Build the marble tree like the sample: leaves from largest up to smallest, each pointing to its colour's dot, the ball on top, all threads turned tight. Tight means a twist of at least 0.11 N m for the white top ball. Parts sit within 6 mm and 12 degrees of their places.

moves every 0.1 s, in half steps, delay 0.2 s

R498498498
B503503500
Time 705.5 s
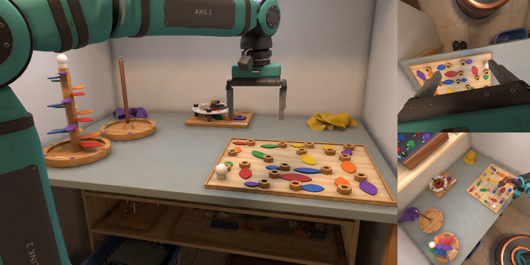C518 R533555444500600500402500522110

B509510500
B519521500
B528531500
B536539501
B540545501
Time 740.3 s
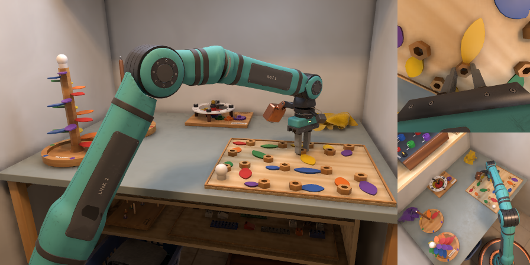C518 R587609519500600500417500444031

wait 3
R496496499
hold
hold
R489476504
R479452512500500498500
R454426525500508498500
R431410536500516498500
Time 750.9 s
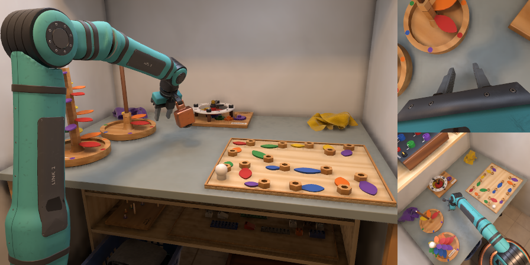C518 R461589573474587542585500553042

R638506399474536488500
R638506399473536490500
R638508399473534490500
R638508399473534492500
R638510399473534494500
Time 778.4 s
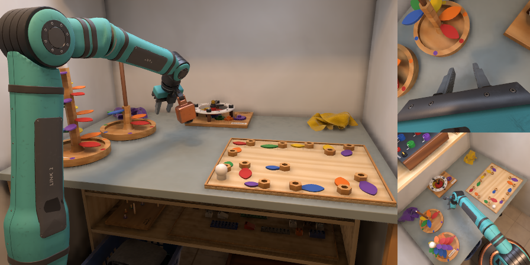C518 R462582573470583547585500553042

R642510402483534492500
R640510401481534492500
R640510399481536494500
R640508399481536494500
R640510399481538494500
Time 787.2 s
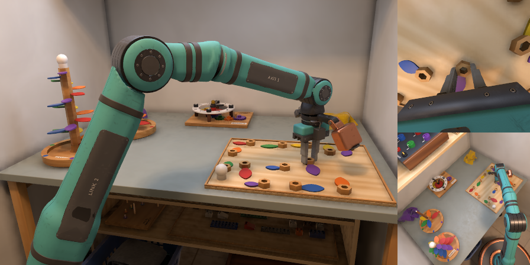C518 R587609498500600500590500544032

R477452513
R451424528500498500500
R427410544
R404402557500496500500
R389402568500494500500
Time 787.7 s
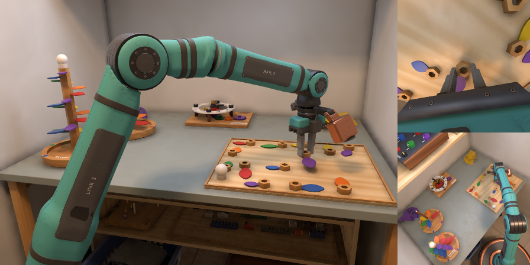C518 R582602501500600500590500544032

R378406574500494502500
R375410577500494502500
R372414579500494502500
R371416578500492500500
R370418580500490500500
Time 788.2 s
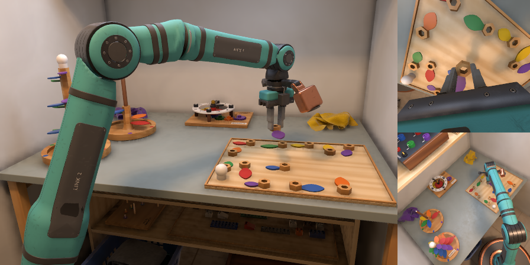C518 R559583515500600500588500547032

R368420580502490500500
R368422582502490500500
R366424581502490502500
R366426581500490502500
R366426581500490502500
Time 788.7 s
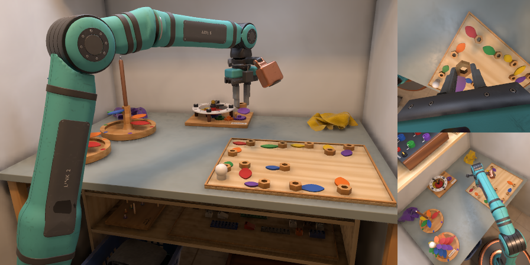C518 R532566532500600500585500553032

R365428583500490500500
R365430583502490500500
R365432585502490500500
R365432583502490502500
R365434585502490502500
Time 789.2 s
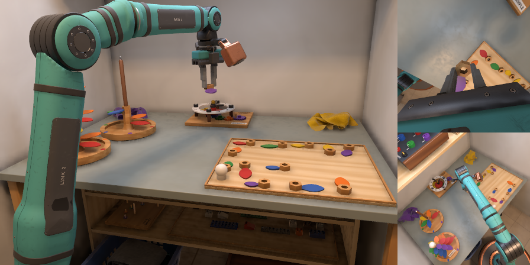C518 R505552549500600499581500559032

R363436585502490502500
R361438585500490500500
R361438585500490500500
R361440587500492500500
R363442587502492502500
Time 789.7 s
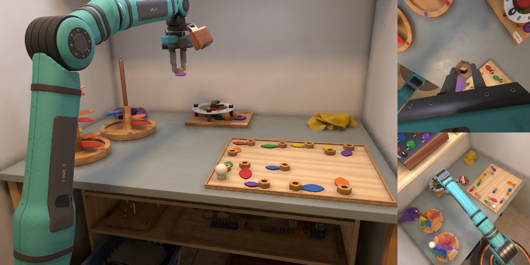C518 R477539567500600499577500564032

R363444587502492502500
R361446587502492502500
R359450586502492502500
R361454587500492502500
R368462582
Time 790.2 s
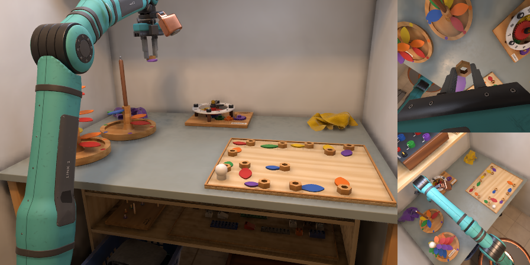C518 R448527585500600499573500568032

R379470576500494500500
R401484562
R424492547
R453500529
R474500515502500502500
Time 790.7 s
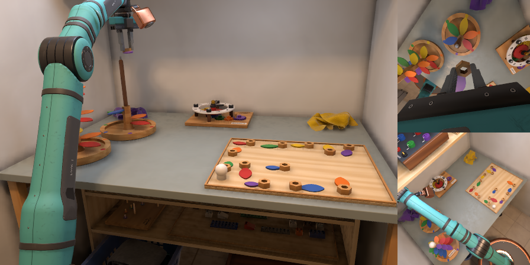C518 R423521601501600499570500571032

R489500504
hold
hold
hold
hold
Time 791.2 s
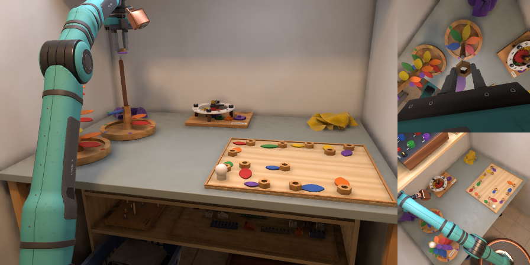C518 R418521604500600500570500571032

hold
R503498497
R505498495
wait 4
R487506512
R477518522
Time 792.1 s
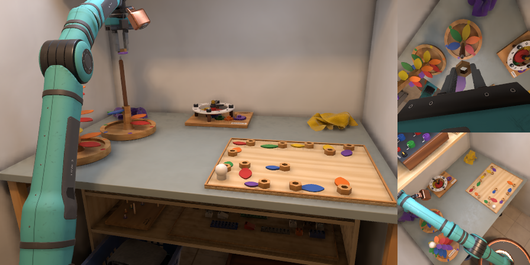C518 R418521604500600500570500571032

R476530524
R485538513
R496538501
R499538496
R501540496
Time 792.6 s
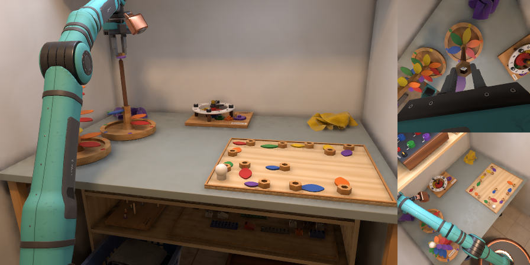C518 R415527607500600500570500571032

R500544498504500501500
R500546498514500513500
R500548498527500526500
R500546498537500537500
R500544498542502542500
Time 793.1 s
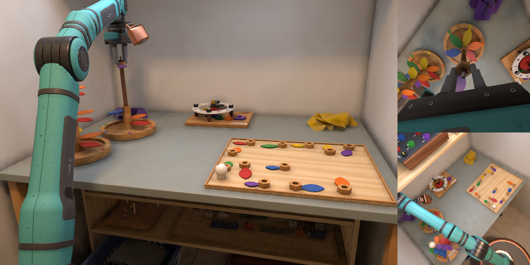C518 R415536607497600503570500572032

R500548498544502544500
R500556500544502544500
R498574500544500544500
R498590500541500539500
R500602498531500529500
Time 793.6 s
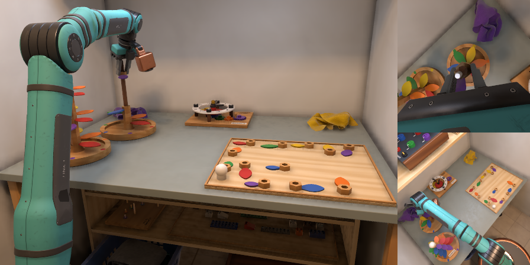C518 R415547608468589532570500571032

R500604498
R500604498
R498600498
R498584498
R500564498
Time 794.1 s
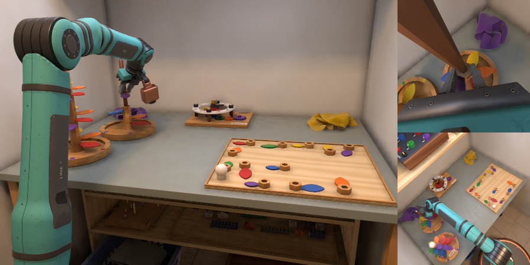C518 R414568608454576545570500571032

R500538498
R501520496498500500510
hold
hold
hold
